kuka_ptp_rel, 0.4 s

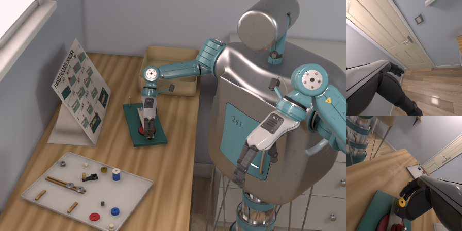R joints -52 26 53 109 93 -75 -85, 127 -476 55, 1 -1 -100, 72 69 0, 29, tips 15 25 124, 24 69 125, 7 69 126. L joints 107 56 -52 116 84 -111 54, 426 267 504, 0 0 -100, -100 0 0, 96, tips 15 12 123, 21 -106 124, 4 -106 125. Torso joints 343. Base. Camera 1133 766 1188, -56 -62 -55, -76 65 5

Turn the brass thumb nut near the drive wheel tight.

R: PTP_REL {A1 3.98, A2 18.24, A3 -11.36, A4 -6.00, A5 -0.47, A6 -17.14, A7 -32.24}
R: GRIP(29.4)
L: PTP_REL {A1 -0.11, A2 0.10, A3 0.00, A4 0.10, A5 -0.01, A6 0.09, A7 0.00}
